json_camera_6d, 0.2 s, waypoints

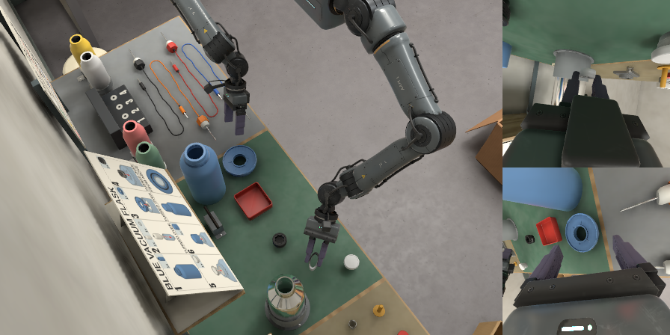R -58 -143 1793, -5 86 50, -37 -48 79, 94. L 187 275 1596, -23 96 18, 93 27 -24, 27. Camera 1627, -9 -47 -88
{"right": {"position": [-0.058, -0.143, 1.793], "rotation": [-0.928, 0.146, -0.343, -0.370, -0.481, 0.795], "gripper": 0.094}, "left": {"position": [0.187, 0.275, 1.596], "rotation": [0.275, -0.112, 0.955, 0.934, 0.267, -0.237], "gripper": 0.027}}

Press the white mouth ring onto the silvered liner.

{"right": {"position": [-0.057, -0.144, 1.792], "rotation": [-0.928, 0.145, -0.343, -0.369, -0.482, 0.795], "gripper": 0.094}, "left": {"position": [0.155, 0.242, 1.491], "rotation": [0.378, -0.071, 0.923, 0.849, 0.424, -0.315], "gripper": 0.024}}
